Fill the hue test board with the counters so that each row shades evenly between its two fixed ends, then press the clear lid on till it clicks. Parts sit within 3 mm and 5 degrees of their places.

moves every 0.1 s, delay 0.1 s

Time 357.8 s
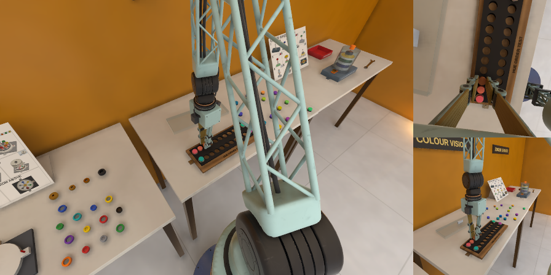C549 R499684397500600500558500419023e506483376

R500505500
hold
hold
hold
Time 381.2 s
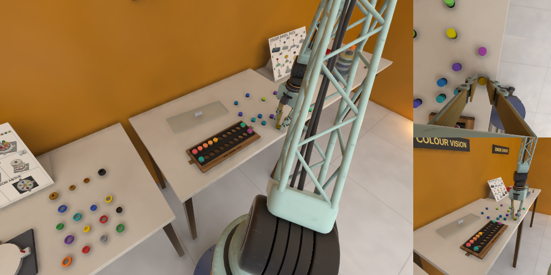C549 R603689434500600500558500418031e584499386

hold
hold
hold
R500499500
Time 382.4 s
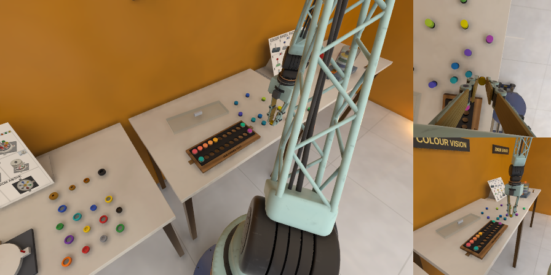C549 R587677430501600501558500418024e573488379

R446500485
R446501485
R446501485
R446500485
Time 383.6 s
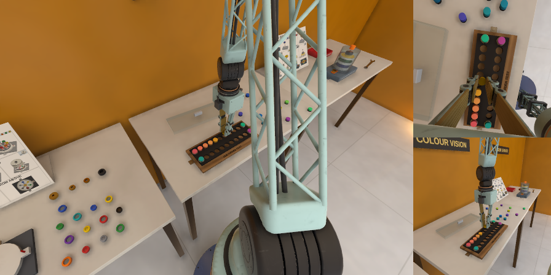C549 R523678412502600500558499418024e526480377

R490510498
R497509500
R500507500
R500505500
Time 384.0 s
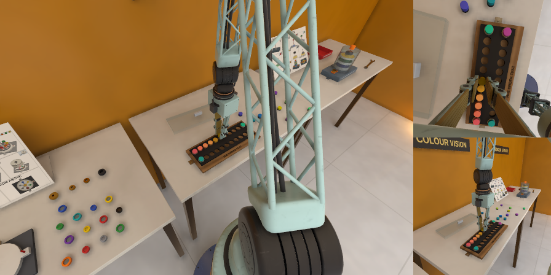C549 R519682411500600500558500418024e522483379

R500503500
hold
hold
hold
R500502500
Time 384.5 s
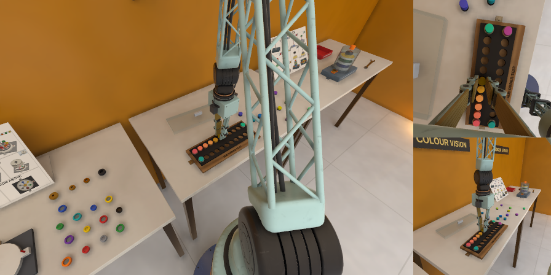C549 R519683411500600500558500418024e523484381

R500504500
R500507500
R500508500500499500514
hold
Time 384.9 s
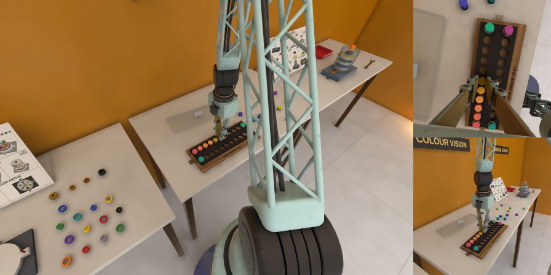C549 R519685411500600500558500418024e523485382

R500502500
hold
hold
hold
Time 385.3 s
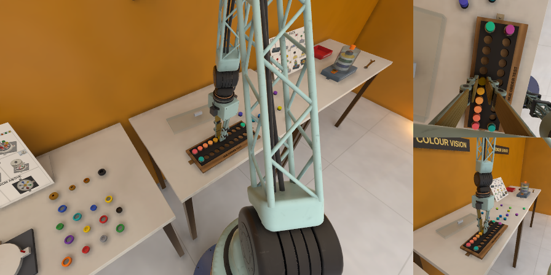C549 R519686411500600500558500419024e523486383

hold
hold
R500499500
R500495500
R501490501
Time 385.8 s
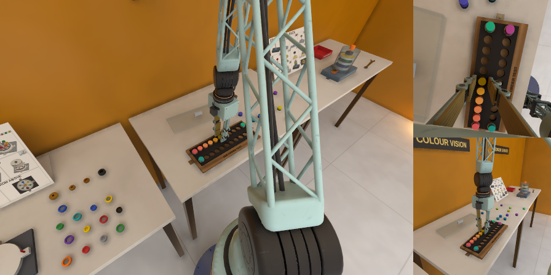C549 R519686411500600500558500419038e523487383

R508485505
R517484511
R529489519
R538495526
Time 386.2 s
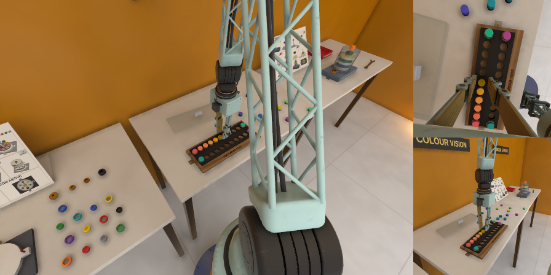C549 R522680413500600500558500419038e526483379

R544499531
R546500531
R547500531
R547501532
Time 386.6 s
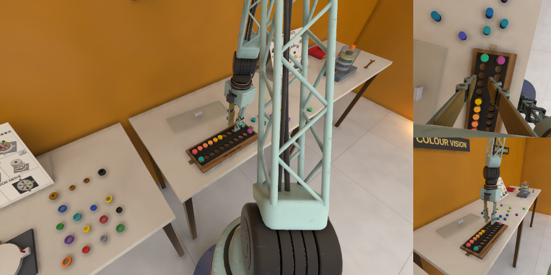C549 R540679425499600499558500419038e540485382

R547501532
R547500532
R547500531
R547501531
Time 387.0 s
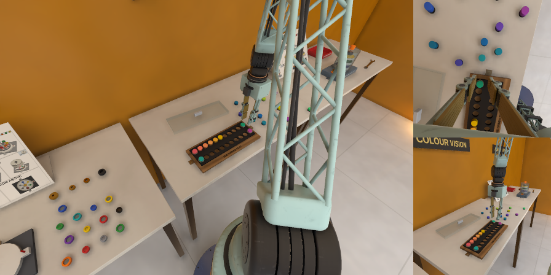C549 R559679438498600498559500419038e553489386

R547501531
R547501532
R547500532
R547500531
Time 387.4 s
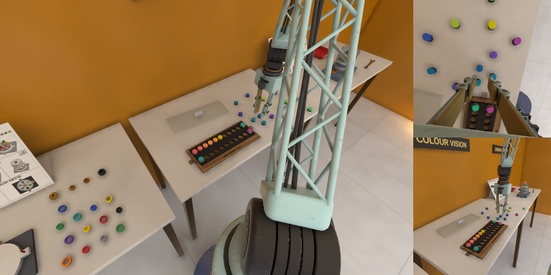C549 R579679451498600498558500419038e565496389

R547501531
R546502531
R545505530
R541508528
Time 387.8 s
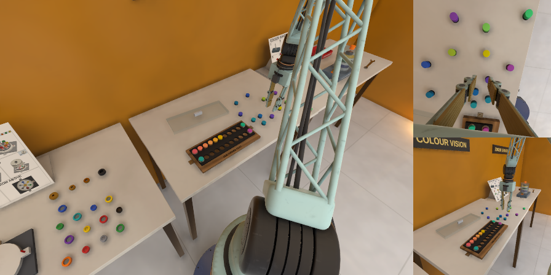C549 R598679464498600498558499419038e577504393

R533510523
R524512517
R513511510
R505508504
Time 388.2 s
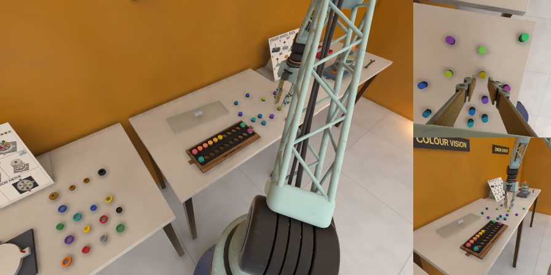C549 R613682474498600498558499419038e585514397

R500504501502500498500
hold
hold
hold
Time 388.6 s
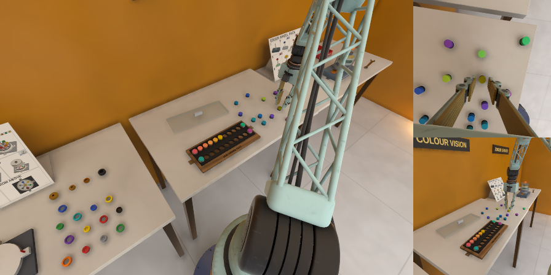C549 R614685475500600500558500419038e585516398

R500505500
R500510500500500500493
R500512500
R500510500
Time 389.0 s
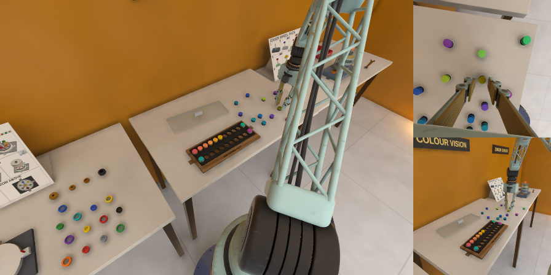C549 R614687475500600500558500419038e586517399

hold
hold
hold
R500500500500500500469
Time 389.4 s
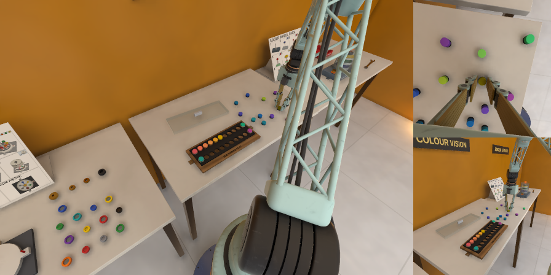C549 R614689475500600500558500419031e586518399

hold
hold
hold
R499496500
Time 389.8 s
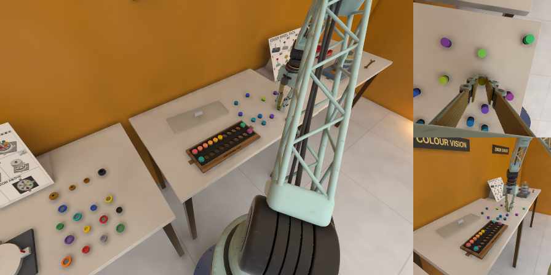C549 R614689475500600500558500419024e586518400

R499490500
R494481496
R486474490
R474474483
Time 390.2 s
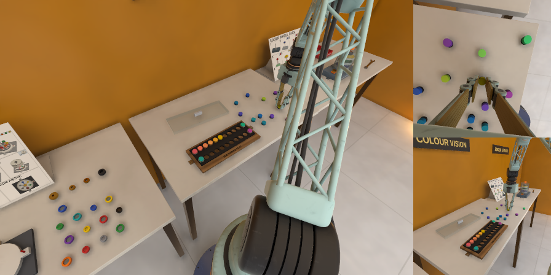C549 R613685474500600500558500419023e585515398

R462480475
R454490470
R451496467
R451499467
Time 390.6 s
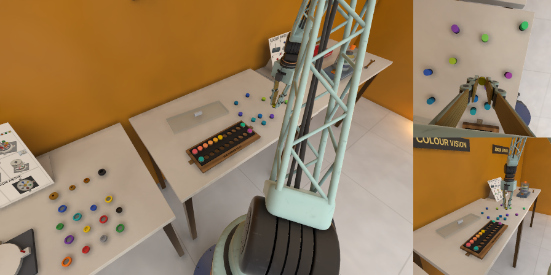C549 R599677465501600502558501419023e575502391

R451500467
R451500468
R452501467
R452500468
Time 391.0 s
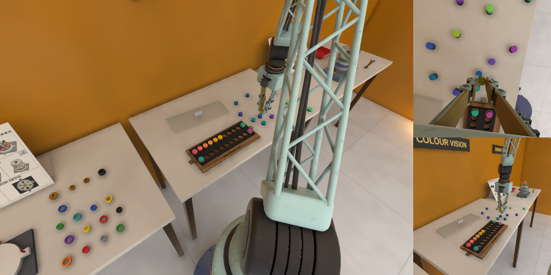C549 R578677451501600501558500419023e563493387

R451500467
R451500467
R451501468
R451501468
